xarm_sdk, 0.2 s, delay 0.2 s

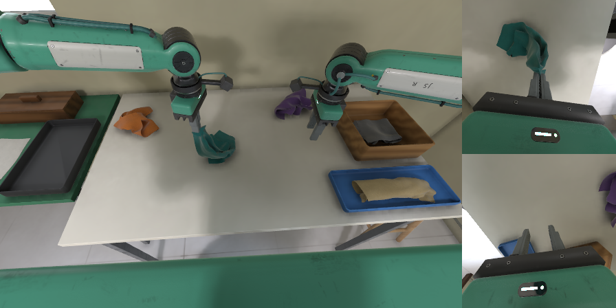R 529 -276 142, 0 1 -100, 99 -12 0, 40. L 526 75 180, 1 0 -100, -96 28 -1, 2. Head -3 53. Camera 129 -5 572, 60 -3 -80, -5 -100 0
right.set_servo_cartesian([529.2, -276.1, 142.1, -180.0, -0.5, 82.9])
right.set_gripper_position(309)
left.set_servo_cartesian([525.6, 75.0, 179.6, -179.6, -0.1, -106.1])
left.set_gripper_position(16)
head.move(-2.8, 52.9)

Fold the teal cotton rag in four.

right.set_servo_cartesian([529.4, -276.1, 142.4, -180.0, -0.4, 82.9])
left.set_servo_cartesian([482.8, 95.4, 132.5, -179.7, -0.1, -108.8])
left.set_gripper_position(22)
